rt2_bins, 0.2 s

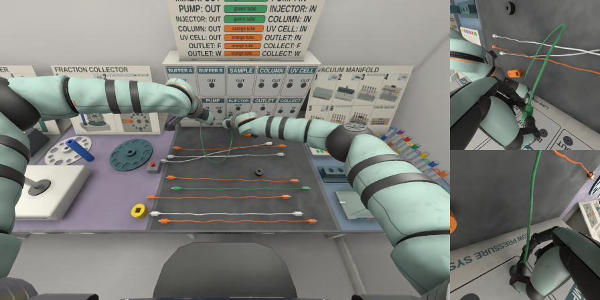R 684 -26 924, 94 -15 -30, 0 90 -44, 0, tips 17 29 88, 19 47 90, 5 38 53. L 566 89 1017, 71 31 -63, -1 90 43, 3, tips 15 -27 91, 15 -49 91, 6 -38 53. Base. Head 0 46. Camera 118 0 1389, 62 0 -78, 0 -100 0

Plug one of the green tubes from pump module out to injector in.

0 128 128 128 128 128 128 255 128 127 129 128 129 129 128 128 128 128 128 128 128 128 128 255 128 128 128 128 128 128 128 128 128 128 128 128 128 128
